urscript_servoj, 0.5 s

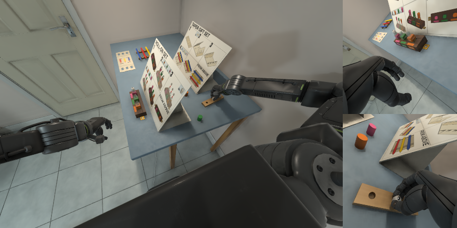R joints 104 87 -130 109 47 -41 60, 463 -449 31, 0 0 -100, 97 -26 -1, 8, tips 14 29 104, 19 48 104, 5 50 105, -8 34 52, -17 33 47. L joints 108 55 -125 137 43 -56 80, 423 141 99, 0 0 -100, -94 33 0, 36, tips 13 -15 104, 20 -63 105, 6 -63 105, -8 -34 55, -18 -32 50. Torso joints 720. Base. Camera 120 -29 539, 53 -22 -82, -38 -92 0
servoj([1.8207, 1.5204, -2.2614, 1.9080, 0.8240, -0.7163, 1.0512]) # right
rq_move(230) # right
set_thumb([0.014, 0.029, 0.104]) # right
set_index([0.019, 0.048, 0.104]) # right
set_middle([0.005, 0.050, 0.105]) # right
set_ring([-0.008, 0.034, 0.052]) # right
set_little([-0.017, 0.033, 0.047]) # right
servoj([1.8799, 0.9606, -2.1756, 2.3964, 0.7428, -0.9813, 1.3947]) # left
rq_move(142) # left
set_thumb([0.013, -0.015, 0.104]) # left
set_index([0.020, -0.063, 0.105]) # left
set_middle([0.006, -0.063, 0.105]) # left
set_ring([-0.008, -0.034, 0.055]) # left
set_little([-0.018, -0.032, 0.050]) # left
set_torso([0.720])
set_base([0.000, 0.000, 0.0000])

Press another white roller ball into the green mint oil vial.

servoj([1.8478, 1.5461, -2.2255, 1.9311, 0.8759, -0.7667, 0.9915]) # right
rq_move(255) # right
set_thumb([0.014, 0.044, 0.098]) # right
set_index([0.018, 0.043, 0.102]) # right
set_middle([0.004, 0.040, 0.101]) # right
set_ring([-0.008, 0.034, 0.049]) # right
set_little([-0.017, 0.033, 0.045]) # right
set_little([-0.017, -0.032, 0.050]) # left
